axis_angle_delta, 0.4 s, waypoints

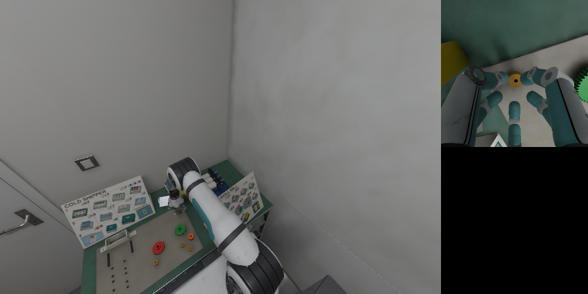R 655 70 56, 1 0 -100, -30 95 0, 38, tips 0 -27 147, 25 -8 146, 16 22 147, -16 22 147, -25 -8 147. Base. Camera 17 140 1033, 67 -44 -60, -55 -83 0

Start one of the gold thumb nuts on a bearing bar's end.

position: -0.3 -0.2 -3.2; rotation: 0.26 0.68 -0.68 0.2; gripper: 3.8; thumb: 0.0 -0.1 -0.1; index: 0.0 0.0 0.0; middle: 0.0 0.0 0.0; ring: 0.0 0.0 0.0; little: 0.0 0.0 0.0
base: 0.0 0.0 0.0
